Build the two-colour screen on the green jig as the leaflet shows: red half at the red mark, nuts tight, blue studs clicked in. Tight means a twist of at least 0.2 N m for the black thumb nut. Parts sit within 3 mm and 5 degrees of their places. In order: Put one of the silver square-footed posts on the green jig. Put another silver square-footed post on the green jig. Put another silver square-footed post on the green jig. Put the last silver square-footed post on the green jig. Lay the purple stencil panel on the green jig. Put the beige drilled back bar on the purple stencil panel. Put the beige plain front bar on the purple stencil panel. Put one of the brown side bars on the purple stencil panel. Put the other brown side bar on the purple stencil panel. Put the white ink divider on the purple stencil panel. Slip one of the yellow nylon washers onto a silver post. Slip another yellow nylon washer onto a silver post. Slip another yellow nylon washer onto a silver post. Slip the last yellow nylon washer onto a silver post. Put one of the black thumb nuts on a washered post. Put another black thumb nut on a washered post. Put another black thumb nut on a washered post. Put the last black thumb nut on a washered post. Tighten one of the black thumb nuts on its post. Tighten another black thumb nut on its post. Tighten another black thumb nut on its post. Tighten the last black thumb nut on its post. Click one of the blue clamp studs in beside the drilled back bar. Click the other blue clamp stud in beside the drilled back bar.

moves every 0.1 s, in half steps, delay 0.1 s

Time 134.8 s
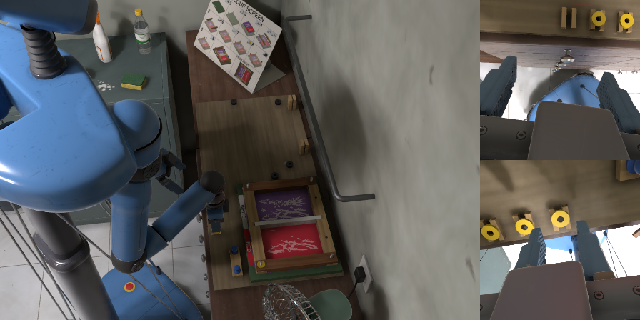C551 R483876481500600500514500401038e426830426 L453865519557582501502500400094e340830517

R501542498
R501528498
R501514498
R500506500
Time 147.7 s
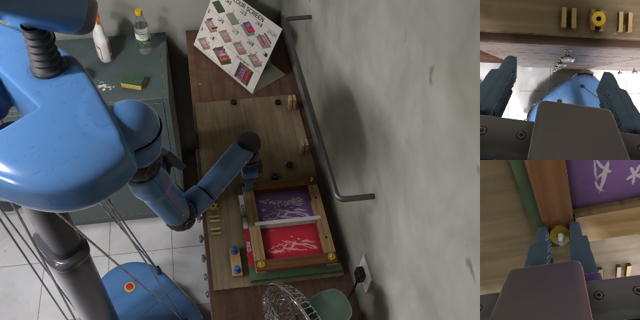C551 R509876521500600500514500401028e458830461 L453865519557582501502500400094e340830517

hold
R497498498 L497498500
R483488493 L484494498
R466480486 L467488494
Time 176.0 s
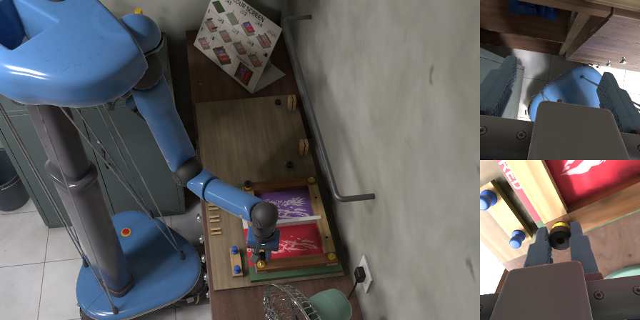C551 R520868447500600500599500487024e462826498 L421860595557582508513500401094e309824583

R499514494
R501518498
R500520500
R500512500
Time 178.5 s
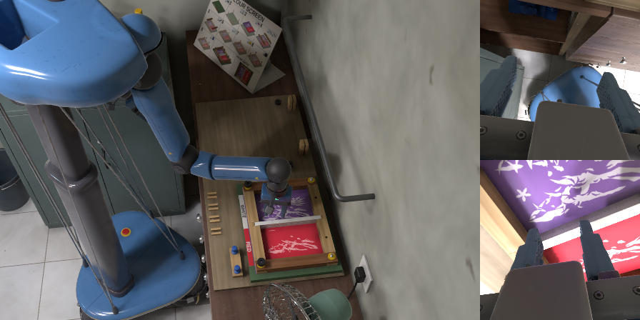C551 R532871492500600500599500489044e458830515 L421860595557582508513500401094e309824583

R526502602
R526502602
R527502600
R528502601503498500500
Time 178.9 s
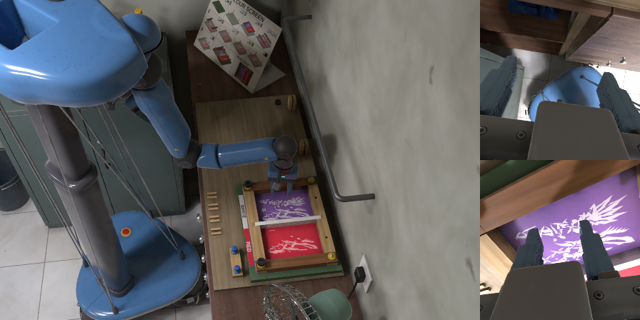C551 R538871515500600499599500490044e460830520 L421860595557582508513500401094e309824583

R526502602
R526502602
R527502600
R524502593500498500500
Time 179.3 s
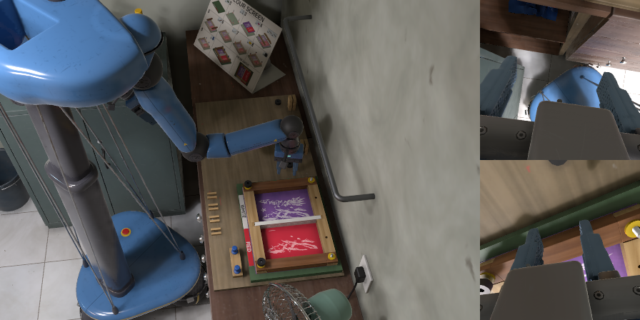C551 R544872537500600500600500491044e467828526 L421860595557582508513500401094e309824583

R518514567
R509524539
R504518515
hold
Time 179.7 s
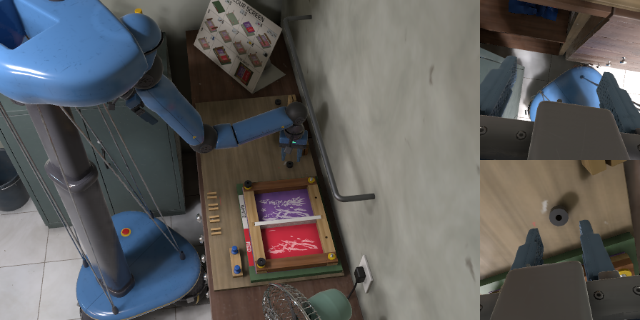C551 R548875553499600499600501492044e472825532 L421860595557582508513500401094e309824583

hold
hold
R498520499501496498500
R497542500501494498500
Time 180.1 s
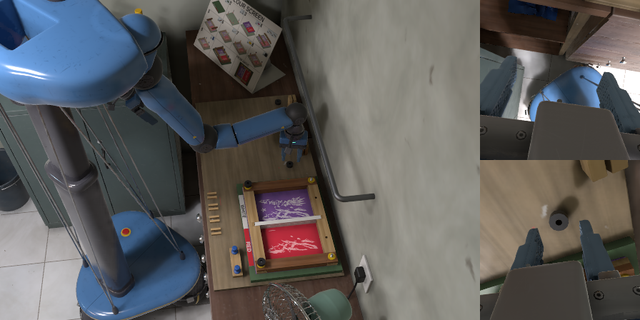C551 R548876553500600500600500492044e472825532 L421860595557582508513500401094e309824583

R497546500500496500500
R498538499500498500500
R500522500
hold
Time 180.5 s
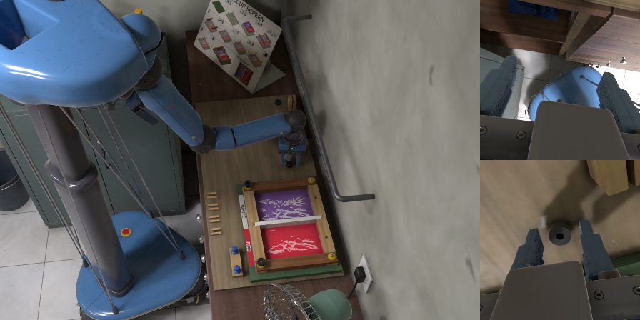C551 R548885553500600500600500495044e471825532 L421860595557582508513500401094e309824583

R500500500
R498500499500500500475
hold
hold
hold
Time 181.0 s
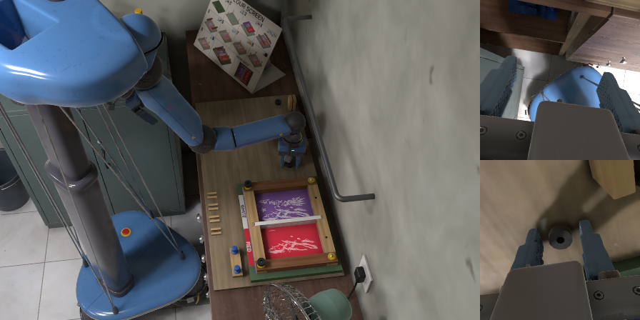C551 R548886553500600500600500495044e471825532 L421860595557582508513500401094e309824583

hold
hold
hold
R500498500500500500492
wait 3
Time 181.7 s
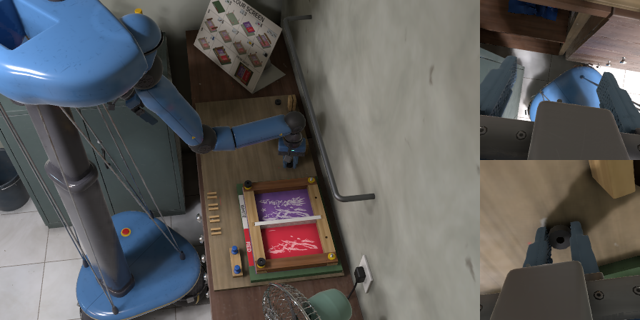C551 R548886553500600500600500495025e471825532 L421860595557582508513500401094e309824583

R510480490
R520460475500502500500
R537450455500504500500
R551450438500506500500
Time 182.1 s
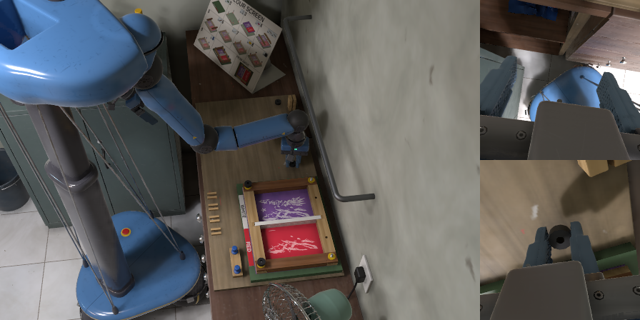C551 R551880549500600500600500494025e472825531 L421860595557582508513500401094e309824583

R556450432500508500500
R555452433500506500500
R546464446500504500500
R531478463497504500500
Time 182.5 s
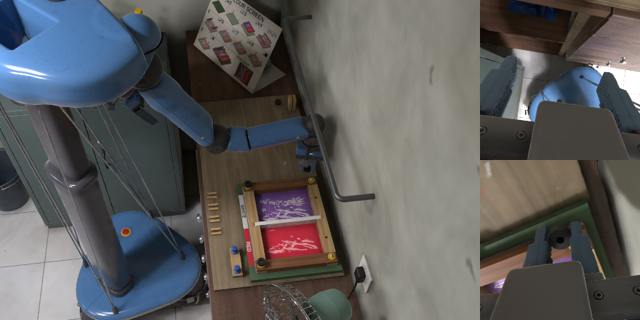C551 R563870535500600501599500489025e482820527 L421860595557582508513500401094e309824583

R513490482
R503496495
hold
hold
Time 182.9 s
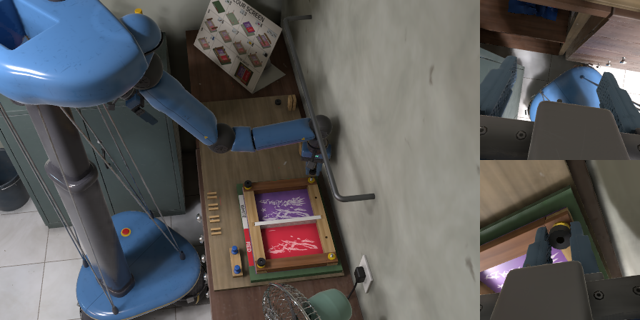C551 R566868531500600500599500488025e487817526 L421860595557582508513500401094e309824583

hold
hold
R496504488
R495508477
R497512483
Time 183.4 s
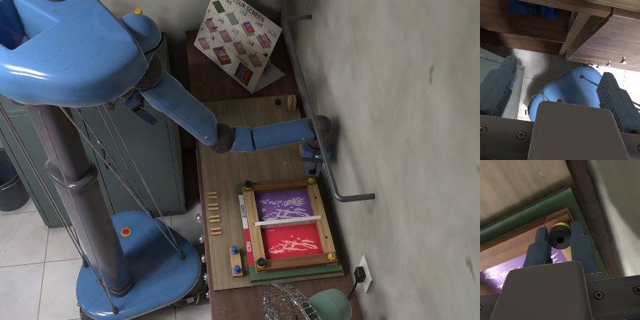C551 R566868530500600500599500488025e486818525 L421860595557582508513500401094e309824583

R499512494
R500516497
R500520500
R500514500
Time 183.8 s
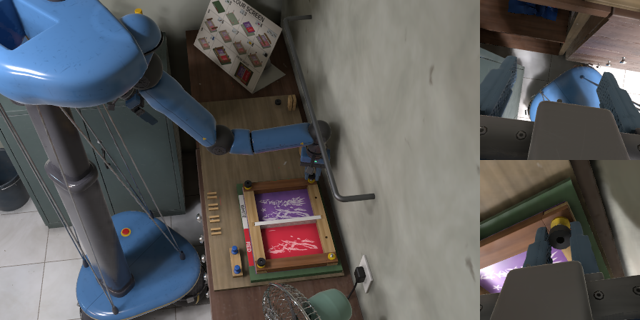C551 R565871528500600500599500488025e486818524 L421860595557582508513500401094e309824583

hold
hold
R500502500500500500519
hold
hold
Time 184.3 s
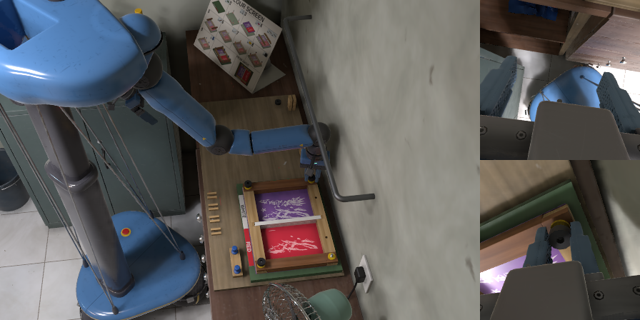C551 R565873528500600500599500488025e485818524 L421860595557582508513500401094e309824583

hold
hold
hold
R496486502
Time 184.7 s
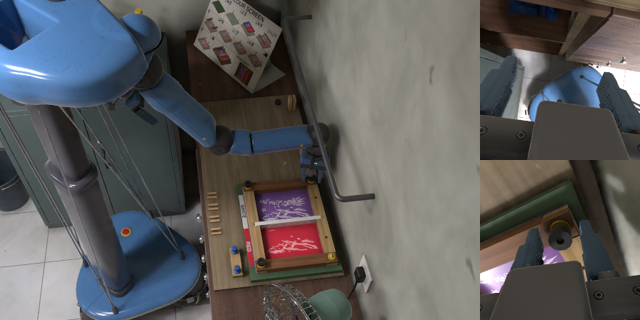C551 R565873528500600500599500488044e485818524 L421860595557582508513500401094e309824583

R490466507501500498500
R470458521502498497500
R442466540502494494500
R427472554501492491500
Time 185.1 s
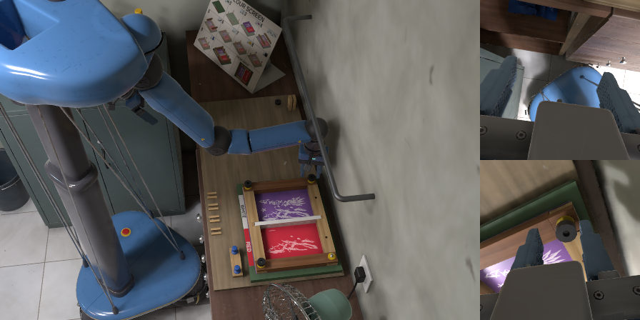C551 R562868530501600501599499488044e482820525 L421860595557582508513500401094e309824583

R424470559501492491500
R426468563503490490500
R431466566503490490500
R448458566504490488500
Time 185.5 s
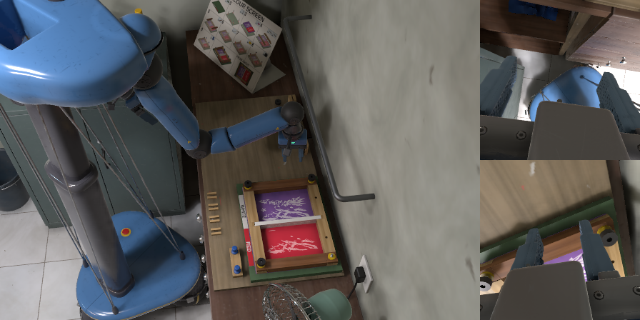C551 R546861543509600502599491495044e467828528 L421860595557582508513500401094e309824583

R471448568505488486500
R499452556505490489500
R526466533503494495500
R532480513501496498500
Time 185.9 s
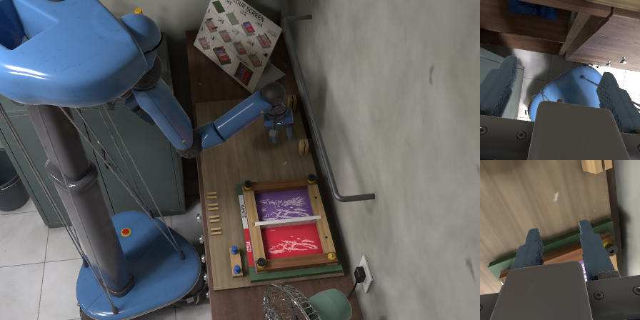C551 R540851557519598506598481502044e461829531 L421860595557582508513500401094e309824583

R518492503
hold
hold
hold
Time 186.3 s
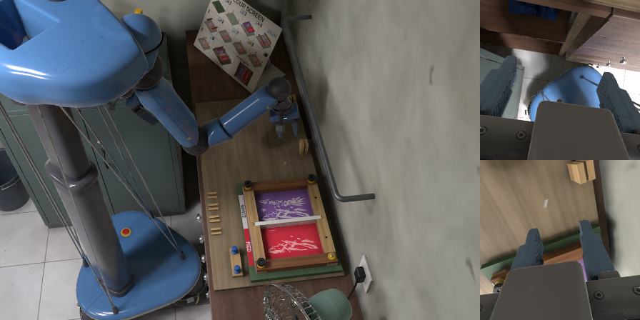C551 R544848558519598506598481504044e466827532 L421860595557582508513500401094e309824583

hold
hold
hold
R499502502
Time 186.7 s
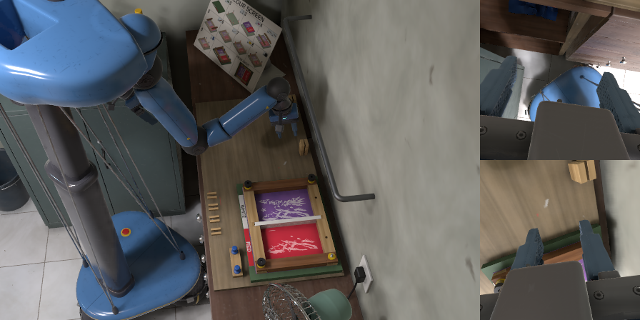C551 R544848558519598506598480504044e465828532 L421860595557582508513500401094e309824583

hold
hold
R500498500
hold
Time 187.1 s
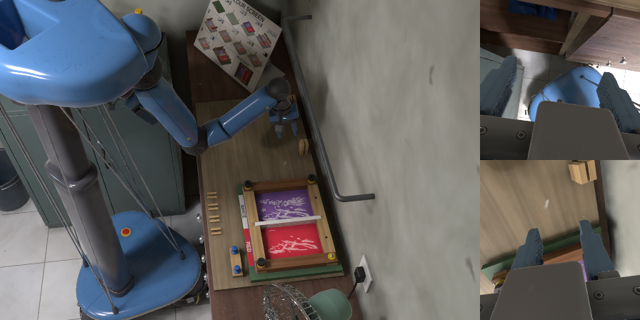C551 R544848558519598506598480504044e465828532 L421860595557582508513500401094e309824583

R500508500e500508500 L500508500e500508500
R500520500e500520500 L500520500e500520500
R500534500e500534500 L500534500e500534500
R500544500e498542499 L500544500e500540500
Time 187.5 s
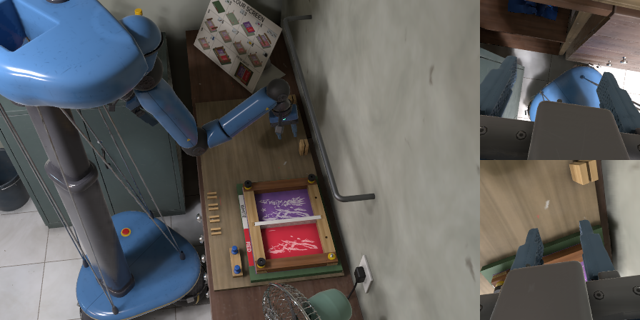C551 R544851558519598506598480504044e465830532 L421863595557582508513500401094e309826583

R500552500e497544498 L500550500e498542499
R500548500e497542498 L500548500e498540499
R500542500e498540499 L500544500e500540500
R500538500e500540500 L498540499e500540500
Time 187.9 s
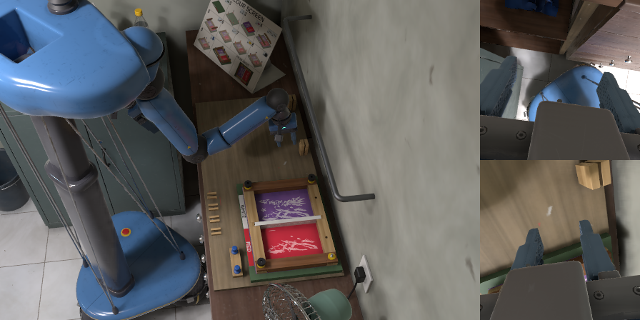C551 R544861558519598506598480504044e465839532 L421873595557582508513500401094e309835583

R500538500e500540500 L500538500e500540500
R500536500e500540500 L500536500e500540500
R500538500e500540500 L500538500e500540500
R500538500e500540500 L500538500e500540500
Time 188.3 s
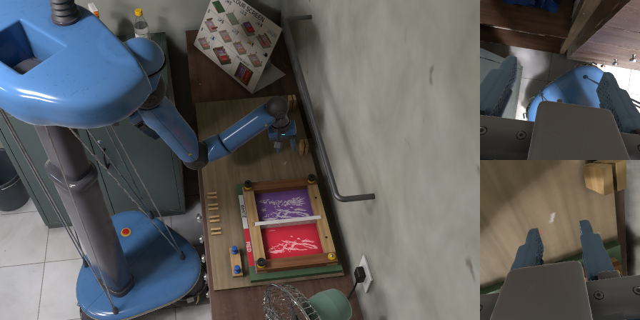C551 R544870558519598506598480504044e465848532 L421882595557582508513500401094e309843583

R500538500e500540500 L500538500e500540500
R498536499e503540500 L500536500e500540500
R498526499e506538502 L500528500e502542501
R500512500e504524501 Le502526501
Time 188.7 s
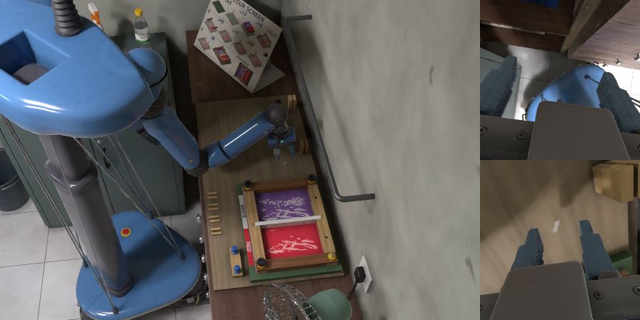C551 R544878558519598506598480504044e465857532 L421891595557582508513500401094e309852583

L500502500
R500500500
hold
hold
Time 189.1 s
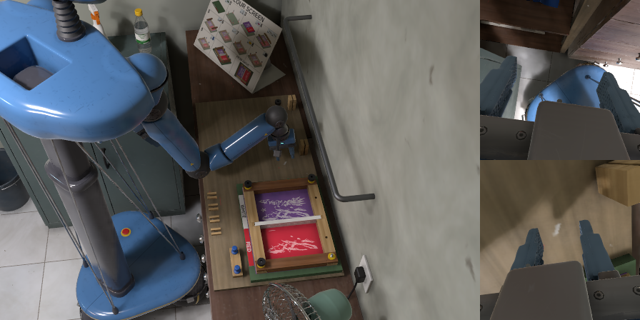C551 R544880558519598506598480504044e465859532 L421892595557582508513500401094e309856583

R499496529500496500500
R497492559500492500500
R497488584500488500500
R497484601500486500500
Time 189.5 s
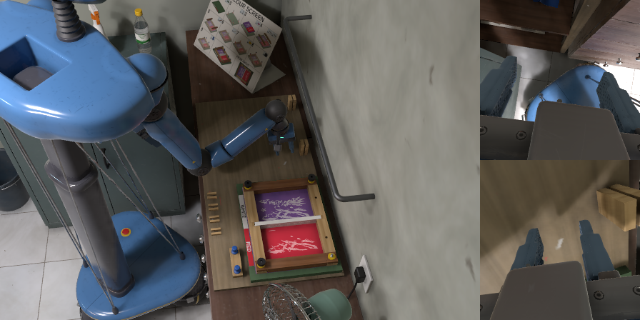C551 R543879567519598507598480508044e467859534 L421892595557582508513500401094e309856583

R495482610500484500500
R494484609499484502500
R493484606498484506500
R493482606497484508500
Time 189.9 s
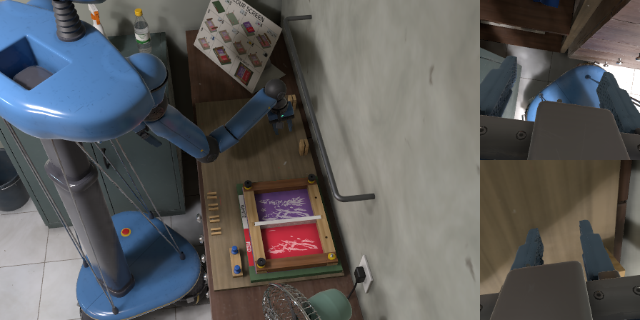C551 R543875591517598508596482520044e472854545 L421892595557582508513500401094e309856583

R493482606495484511500
R492484605494484513500
R491482606492484514500
R492484605492486511500
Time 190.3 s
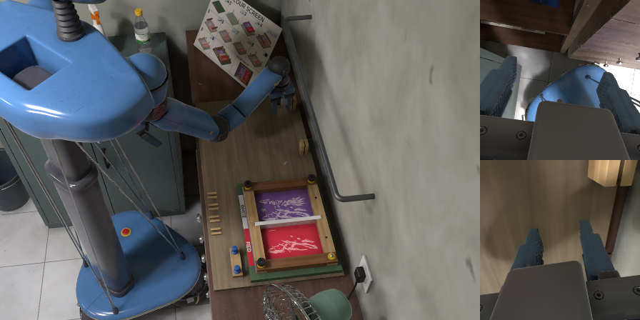C551 R541872614507600505594492532044e480844560 L421892595557582508513500401094e309856583

R493492596494486508500
R494504581497488508500
R497522549499492504500
R500536517
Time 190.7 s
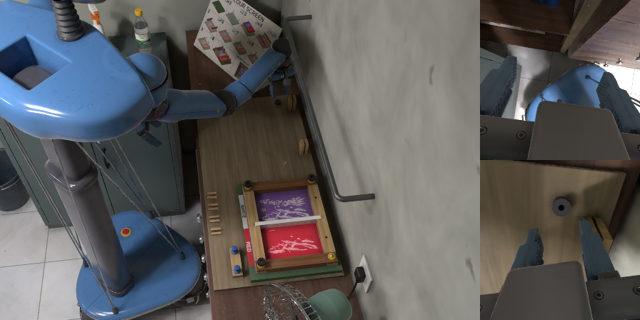C551 R540871634500600500591500541044e486828575 L421892595557582508513500401094e309856583

R502528501
hold
hold
R500500500
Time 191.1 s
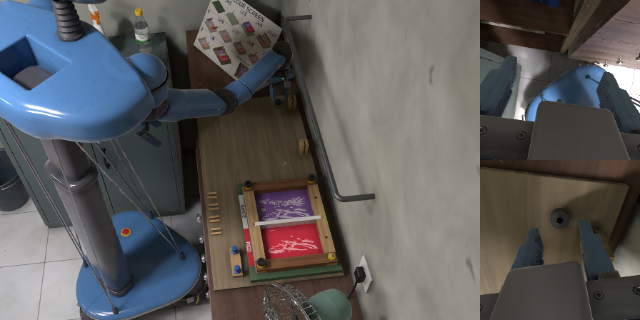C551 R540876635500600500591500542044e486827576 L421892595557582508513500401094e309856583

R500502500
R499510502500492500500
R499518502500482500500
R499526504498478499500
